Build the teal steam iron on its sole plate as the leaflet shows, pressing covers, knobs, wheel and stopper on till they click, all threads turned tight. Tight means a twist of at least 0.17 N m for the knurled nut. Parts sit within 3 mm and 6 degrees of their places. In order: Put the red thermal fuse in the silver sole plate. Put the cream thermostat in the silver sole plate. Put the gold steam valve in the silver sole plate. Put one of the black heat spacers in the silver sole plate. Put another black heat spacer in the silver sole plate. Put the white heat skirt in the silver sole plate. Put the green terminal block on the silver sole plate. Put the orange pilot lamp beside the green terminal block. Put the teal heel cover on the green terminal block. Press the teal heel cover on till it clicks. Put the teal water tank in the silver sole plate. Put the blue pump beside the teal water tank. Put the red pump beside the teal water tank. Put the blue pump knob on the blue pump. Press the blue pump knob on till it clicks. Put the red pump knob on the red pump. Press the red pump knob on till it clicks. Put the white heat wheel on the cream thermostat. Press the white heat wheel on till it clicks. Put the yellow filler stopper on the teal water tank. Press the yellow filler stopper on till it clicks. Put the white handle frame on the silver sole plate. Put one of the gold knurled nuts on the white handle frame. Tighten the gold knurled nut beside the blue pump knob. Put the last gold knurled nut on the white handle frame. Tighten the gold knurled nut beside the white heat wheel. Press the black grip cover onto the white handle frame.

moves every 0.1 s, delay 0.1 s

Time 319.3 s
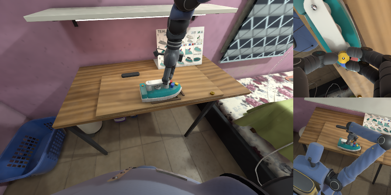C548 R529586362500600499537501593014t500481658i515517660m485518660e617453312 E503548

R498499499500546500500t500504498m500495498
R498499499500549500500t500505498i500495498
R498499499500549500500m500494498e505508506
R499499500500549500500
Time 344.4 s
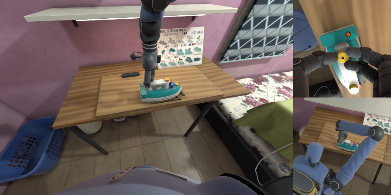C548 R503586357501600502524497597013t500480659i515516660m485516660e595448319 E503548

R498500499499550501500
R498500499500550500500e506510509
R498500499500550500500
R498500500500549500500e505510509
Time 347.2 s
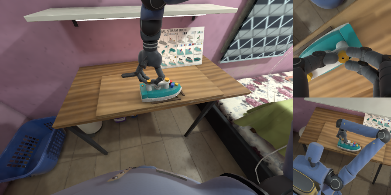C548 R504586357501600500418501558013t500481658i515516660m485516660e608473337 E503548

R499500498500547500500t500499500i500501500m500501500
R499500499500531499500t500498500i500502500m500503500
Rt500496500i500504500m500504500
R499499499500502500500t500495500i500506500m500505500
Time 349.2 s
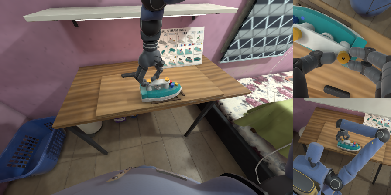C548 R504586358501600500423500437025t500476659i515523660m485523660e606467333 E503548

R499499499501450500500
R499499499501450500500e496492495
R498499499500450500500
R498499499500450499500e495493496
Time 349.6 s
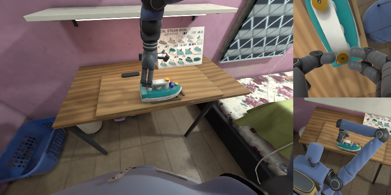C548 R503586358501600500495500400025t500476659i515523660m485523660e603462331 E503548

R498499499500450500500
R498499499500450500500e497492494
R499499498500450500500
R498499498500450500500e496492494
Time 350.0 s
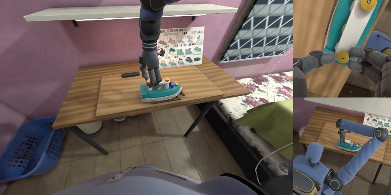C548 R503586358501600500563499423025t500476659i515523660m485523660e601459328 E503548

R498499498500450500500
R499499498501450500500e496492494
R499499498501450500500
R499498498500450500500e496492494
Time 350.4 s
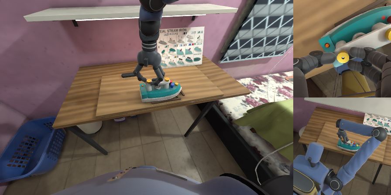C548 R503586357501600500597499476025t500476659i515523660m485523660e600456326 E503548

R499499499500450500500
R499499499500450500500e496493493
R499499498500450500500
R500499498500449500500e496492493
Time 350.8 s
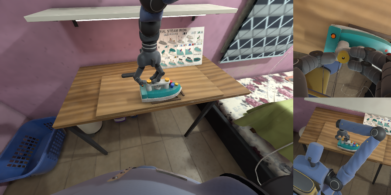C548 R503586357501600500583499555025t500476659i515523660m485523660e597451322 E503548

R500498498500450500500t500502499i500498499m500498499
R500498499500451500500t500503500i500497500m500498500
R499499499500464500500t500505500i500495500m500495500e497496496
R499499499500484500500
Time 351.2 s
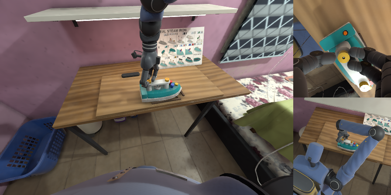C548 R503586357501600500534500594022t500477658i515522660m485521660e596449320 E503548

R499499499t500503500i500495500m500495500
Rt500499500i500495500m500501500
Ri500499500m500499500
Rt500501499i500499499m500498499
Rt500504498i500497498m500496498
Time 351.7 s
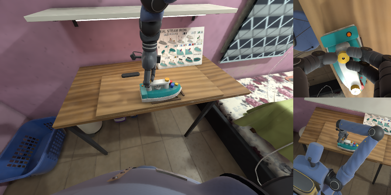C548 R503586357501600500520500598015t500480658i515517660m485518660e595448319 E503548

Rt500503498i500498498
R499499499500514500500
R499499499500533500500i500497499
R498499499500545500500t500503499i500496499m500496499e505508507
R498499499500549500500t500504499
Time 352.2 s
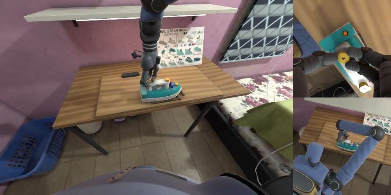C548 R503586357500600500549500587014t500481658i515517660m485517659e597450321 E503548

R498499499500549499500t500505498i500496498m500496498
R499499499500548500500i500495498m500495498e505510508
R499499500500548500500
R499499500500549500500
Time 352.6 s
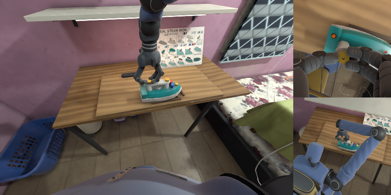C548 R503586357501600500597499525013t500481658i515517660m485517660e599454324 E503548

R499499500500549500500e505510507
R499499500500548500500
R499499500500548500500
R499499500501548500500e506509507
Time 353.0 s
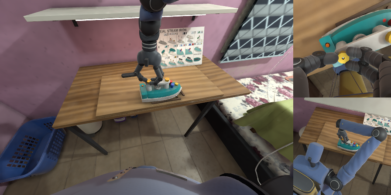C548 R503586357501600500593499464013t500481658i515517660m485517660e600456326 E503548

R499499500501549500500
R499499500500549500500e505509506
R500499500500549500500
R500499500500548500500e505509506
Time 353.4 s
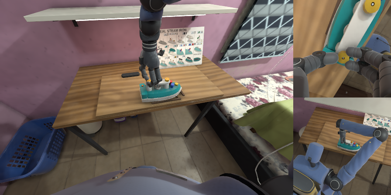C548 R503586358501600500546500411013t500481658i515517660m485517660e602460329 E503548

R500499499500548500500
R500499499500548500500e506509506
R500499499500549500500
R500499499500549500500e505509505
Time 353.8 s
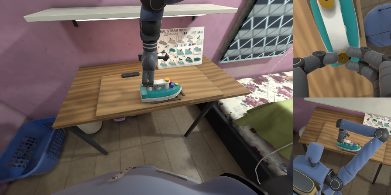C548 R504586358501600500469500405013t500481658i515516660m485517660e604465332 E503548

R500499499500548500500
R500499499501549500500e504508505
R500499499500549500500
R499499498500548500500e503508505
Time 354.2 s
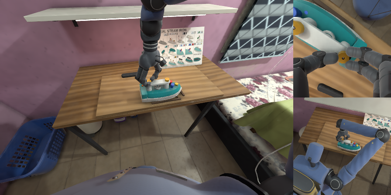C548 R504587358501600500414500448013t500481658i515517660m485517660e606468334 E503548

R499499498500549500500
R499499498500549500500e503508504
R499499498500548500500
R499499498500548499500
